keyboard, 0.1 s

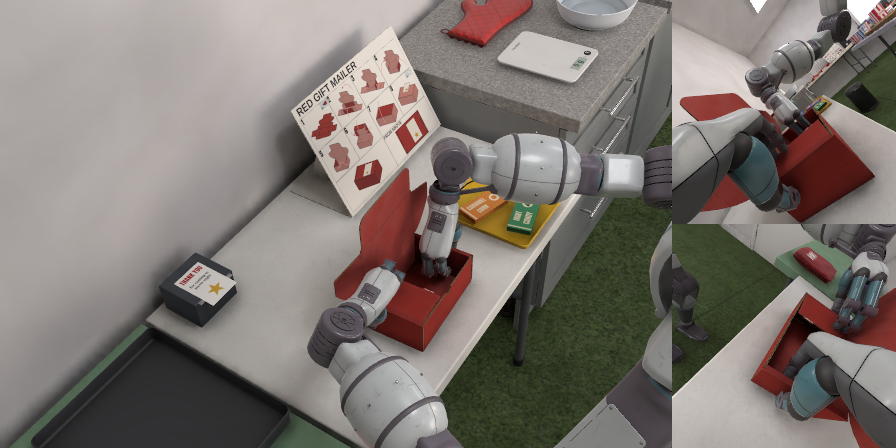R 137 1307 1209, 13 97 21, -52 25 -82, 4, tips 20 43 153, 28 67 153, 5 68 153. L -2 1254 1071, 8 84 54, -47 51 -72, 59, tips 20 -15 154, 29 -95 155, 6 -93 154. Base. Camera 1338, -6 69 72, 100 8 0

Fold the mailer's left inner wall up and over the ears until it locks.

R> x4 L> f4 k3 j2 x4 index 1 -1 0 middle 0 2 0
